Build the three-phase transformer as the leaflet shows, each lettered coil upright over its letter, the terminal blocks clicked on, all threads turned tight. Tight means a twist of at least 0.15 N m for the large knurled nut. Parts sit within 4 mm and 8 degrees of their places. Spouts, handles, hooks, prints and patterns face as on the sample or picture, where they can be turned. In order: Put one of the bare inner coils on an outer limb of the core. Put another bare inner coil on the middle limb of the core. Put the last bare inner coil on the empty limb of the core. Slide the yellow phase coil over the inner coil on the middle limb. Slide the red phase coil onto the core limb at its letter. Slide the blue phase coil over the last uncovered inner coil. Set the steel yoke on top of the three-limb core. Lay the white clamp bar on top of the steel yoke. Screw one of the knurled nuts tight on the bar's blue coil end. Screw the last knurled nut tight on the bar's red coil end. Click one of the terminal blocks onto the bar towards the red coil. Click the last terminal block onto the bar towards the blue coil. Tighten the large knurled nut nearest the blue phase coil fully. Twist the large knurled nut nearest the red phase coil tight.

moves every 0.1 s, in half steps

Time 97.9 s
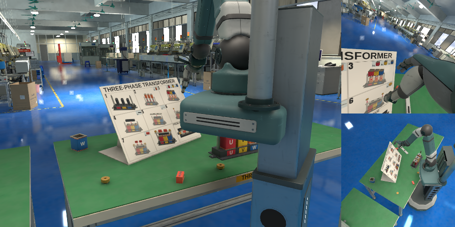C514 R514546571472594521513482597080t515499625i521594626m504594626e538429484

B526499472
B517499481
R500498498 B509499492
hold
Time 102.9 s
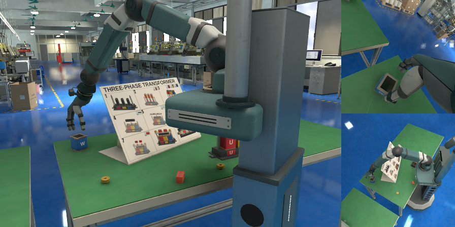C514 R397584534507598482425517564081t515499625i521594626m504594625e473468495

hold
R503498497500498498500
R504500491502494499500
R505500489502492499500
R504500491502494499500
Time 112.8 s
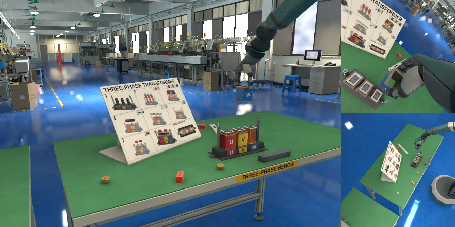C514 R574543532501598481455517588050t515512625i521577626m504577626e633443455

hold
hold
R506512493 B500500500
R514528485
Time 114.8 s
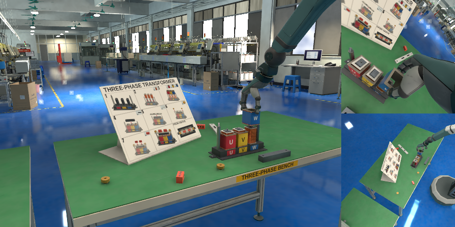C514 R580566525501599483454516587050t515512625i521577626m504577626e631447459

R500522500
R502522500
R500526500500500500500
R500542500
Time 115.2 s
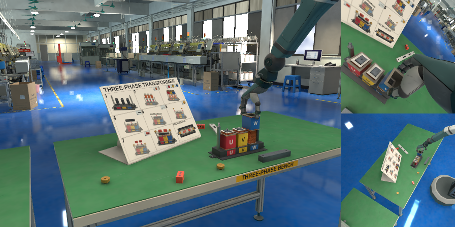C514 R580572525502599483453516587050t515512625i521577626m504577626e629450462

R500554500
R500556498
R500550500
R500536500
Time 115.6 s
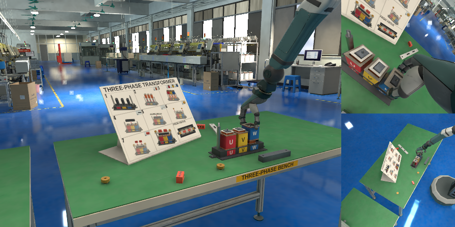C514 R580583525502599483453516587050t515512625i521577626m504577626e626457466

R502522500
R500508500t500521497i501487498m500490497
hold
hold
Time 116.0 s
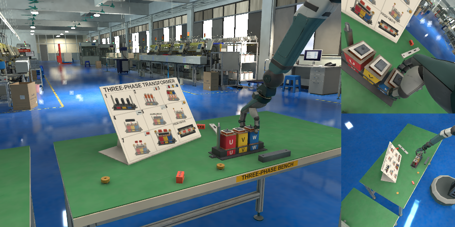C514 R580586525502599483453516587050t515512625i522577626m504577625e625459467

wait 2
Rt500511499i500494499m500495499
Rt500499500i499500500m500499500
Rt500498500i500502500m500502500
R500492500t500496500i500504500m500504500
R502478499t500492500i500511500m500511500
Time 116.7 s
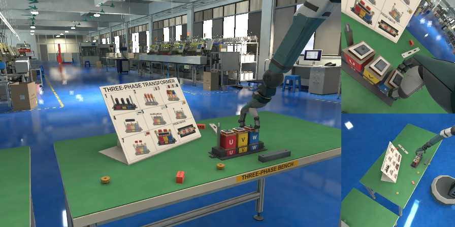C514 R580586525502599483453516587056t515509625i522579626m504579626e626458467

R503458497
R510434486t500498500i500506500
R520418472501500502500i500501500m501502500
R539430446503502503500
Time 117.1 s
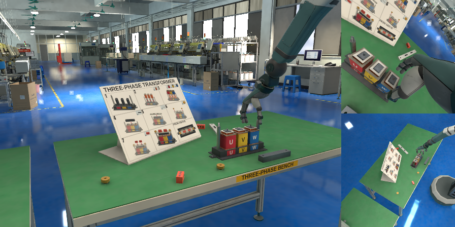C514 R581576523502599483453515587070t515503625i522588626m504589626e630449461

R552456425505502505500
R560490412505504505500
R559520414505504505500
R549556430506504508500
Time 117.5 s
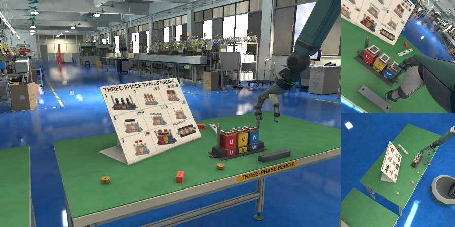C514 R593570506497599488455509589069t515505625i522588626m504589626e636439452

R536584449508504508500i499500500
R520596470506504508500
R510590486507502506500
R503568495505502505500
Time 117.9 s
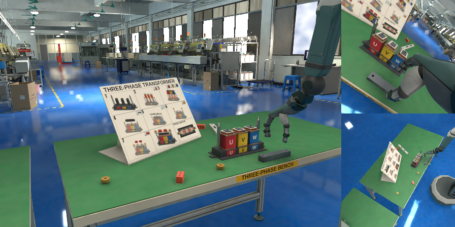C514 R598585499492599493457503590069t515505625i521588626m504589626e630449461

R502544500
R500522500
hold
R500500500502500500500
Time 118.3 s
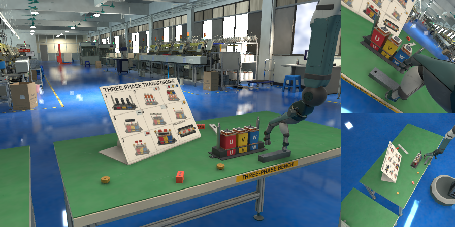C514 R598593498490599494457501590069t515505625i521588626m504589626e627454465

hold
hold
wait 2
R500510500t501504500i500497500m500495500
R500524500
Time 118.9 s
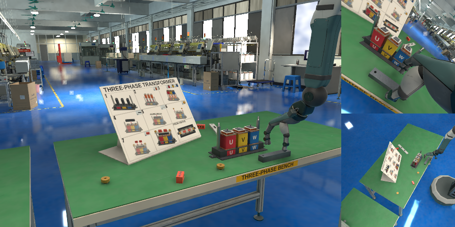C514 R598593499489599495457500590069t515505625i521588626m504589626e627455465

R498536501t500504500i500497500m500495500
R498542501t500504500i500496500m500495500
R500536500t500504500m500495500
R500526500t500504500i500496500m500495500
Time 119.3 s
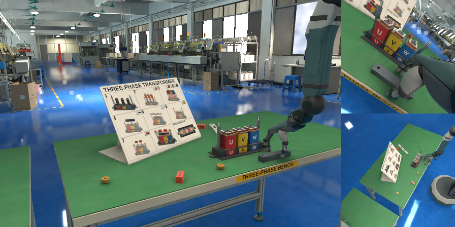C514 R598602499490599495457500590057t515510625i521583626m505581626e624462469

R500512500500500500500t500504500i500496500m500494500
Rt500504500i500496500m500494500
Rt500504500i500495500m500494500
Rt500504500i500495500m500494500
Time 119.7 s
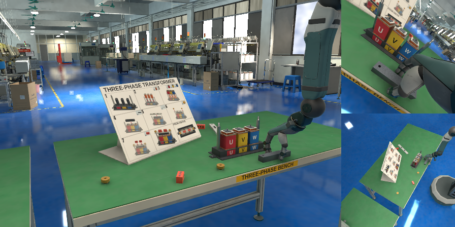C514 R598603499490599495457500590048t515514625i521579626m505575626e624463470

Rt500504500i500494500m500494500
Rt500504500i500494500m500494500
Rt500505500i501494500m500494500
Rt500505500i501494500m500494500
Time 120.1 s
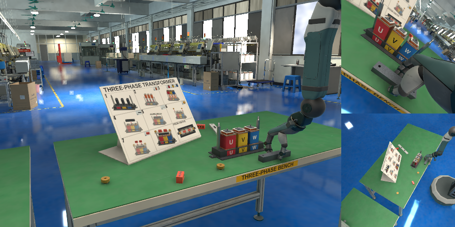C514 R598603499490599495457500590035t515520625i521571626m505567626e624463470

Rt500505500i500494500m500494500
Rt500505500i500493500m499494500
Rt500505500i500493500m500500499
Rt500501500i500493500m500501499
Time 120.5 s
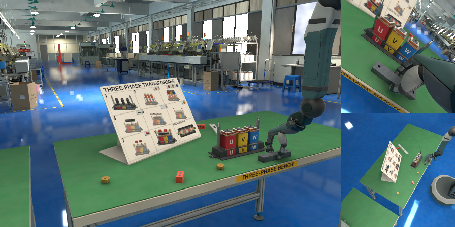C514 R598603499490599495457500590025t515524625i521564626m504562626e624463470

Ri500493499
Rt500510498i499494498m500495499
Rt501521495i499489496m500492498
Rt502528491i499486494m500490497
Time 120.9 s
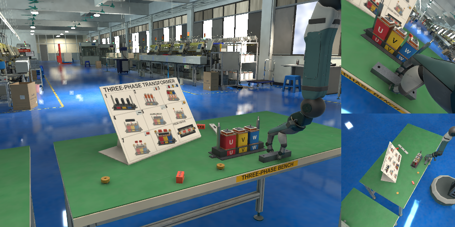C514 R598603499490599495457500590022t515524625i521561626m504561625e624463470

R500498500i499485494
R500486500i499484494m500490497
R496470499
R483450496505496503500m501490496
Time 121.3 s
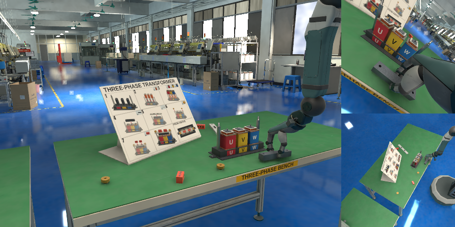C514 R598601499490599495457500590021t515526624i521561626m504561626e625461469

R464436489509490506500
R441440481514484510500
R424452472515480512500
R415468462517478515500
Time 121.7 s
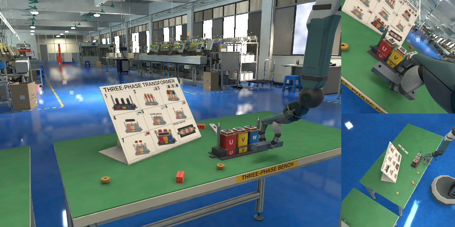C514 R587590496484599502449490585021t515526624i521561626m504561626e622455461

R414478457516478517500
R425488456516480517500
R436492459513482516500
R455496468510488511500
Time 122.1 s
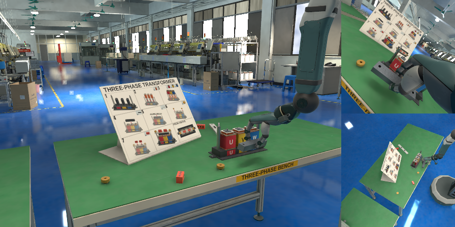C514 R571587488473596510439475575021t515525625i521561626m505561626e614457456

R471496478506492508500
R485496486
hold
hold
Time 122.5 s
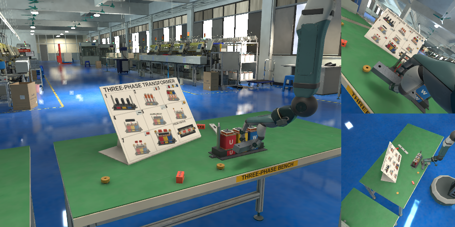C514 R567587485469594512437471572021t515525625i521561626m505561626e611459455

R500496498500500500500
Rt503526492m500489495 B500500499
B499500491
B496500475
R504496501 B493500456
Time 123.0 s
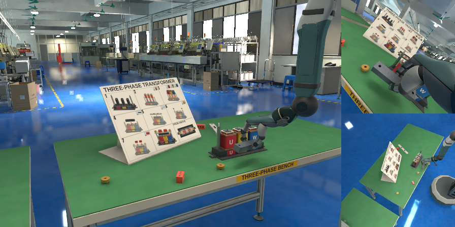C514 R569587487469594512439471574021t516525625i521561626m504561626e613459456

R504496501 B490500441
R504496501 B489501432
B489501428
R502496500 B489501431
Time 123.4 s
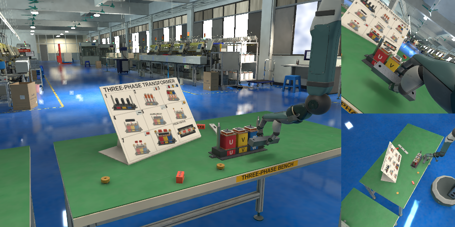C514 R590587500472594518454471584021t516525625i521561626m504560626e627459462

B490501441
B492500454
B496500471
R498496500 B496500488
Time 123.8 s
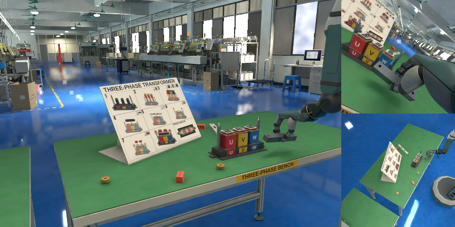C514 R605587507475594521465471589021t516525625i521561626m504560626e637459464

B488500499
R499496496t501526492i500485494 B472500502
B457500501
B448500500
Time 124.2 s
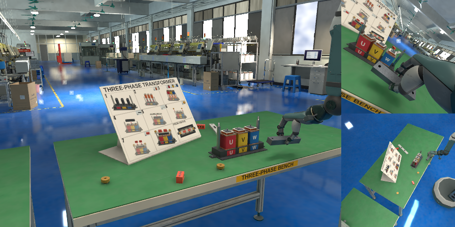C514 R607588501475594521466471589021t516525625i521560626m504560626e638459455

B447500499
B453500499
B466500499
B483500500
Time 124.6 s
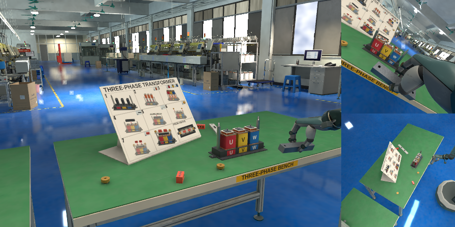C514 R609587479475594522466470589021t515525625i522560625m504560626e641459436

hold
hold
R500496502
hold
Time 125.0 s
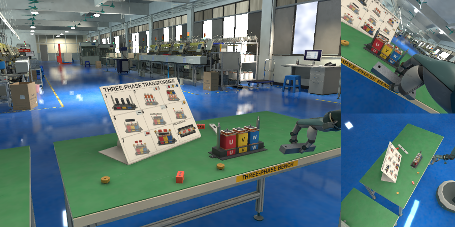C514 R610588479475594521466471589021t515525625i522560625m504560626e641459435

hold
hold
R491486510498500500500
R480476522497498497500
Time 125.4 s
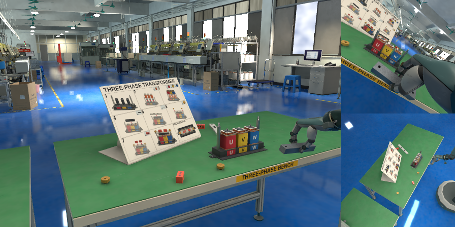C514 R609587478475594521466471589021t515525625i522560625m504560626e641458434

R465462541493498496500
R454454552489498493500
R443444562487496493500
R439444563487496493500t503526492i498486495m500489494
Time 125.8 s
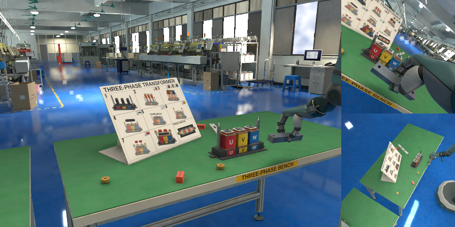C514 R602580487478596515463477590021t515525625i522560625m504560626e642453430

R436446566487496493500
R433450568487496493500
R429456567487496493500
R427466566485496492500
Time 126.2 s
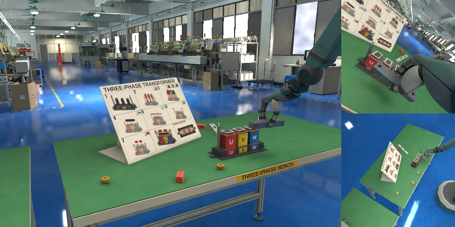C514 R588571500483598505460488591021t516525625i520560626m503559625e640453429

R423478567486496490500
R423492567486496490500
R431506559489496493500
R445516546493498494500t501527492
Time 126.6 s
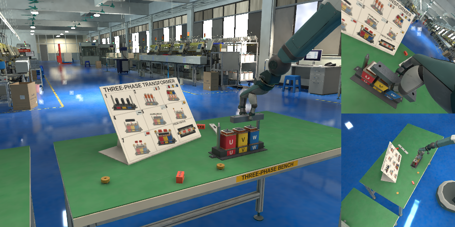C514 R573569514490599494457501590021t516525625i520560626m503559625e633465435

R466520528497498497500
R482518514
R495510505500500500500
Rt500526492
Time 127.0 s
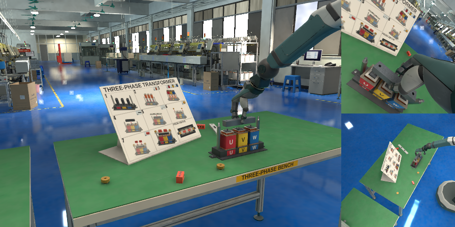C514 R567574519493599491456505589021t516525625i520561626m503560625e630474438

hold
hold
hold
hold
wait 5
